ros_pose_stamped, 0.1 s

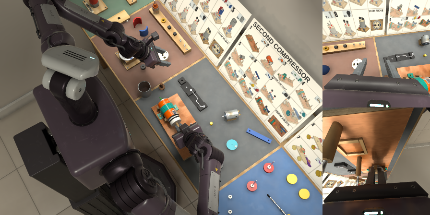R 340 10 54, 0 71 -71, -100 -1 0, 7. L 431 276 145, 63 -11 -77, -18 -98 0, 55. Base. Camera 99 -461 1516, 14 37 -92, 87 -49 -7
right_pose: {position: {x: 0.3403, y: 0.0099, z: 0.0536}, orientation: {x: -0.655, y: 0.651, z: 0.271, w: 0.271}}
right_gripper: {position: 0.0070}
left_pose: {position: {x: 0.4307, y: 0.2763, z: 0.1451}, orientation: {x: 0.937, y: -0.084, z: 0.339, w: 0.030}}
left_gripper: {position: 0.0549}
base: {forward: 0.0000, left: 0.0000, turn_left: 0.000}

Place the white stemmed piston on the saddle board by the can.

right_pose: {position: {x: 0.3400, y: 0.0119, z: 0.0535}, orientation: {x: -0.655, y: 0.651, z: 0.271, w: 0.272}}
right_gripper: {position: 0.0000}
left_pose: {position: {x: 0.4307, y: 0.2762, z: 0.1451}, orientation: {x: 0.937, y: -0.084, z: 0.339, w: 0.030}}
base: {forward: 0.0000, left: -0.0001, turn_left: 0.000}
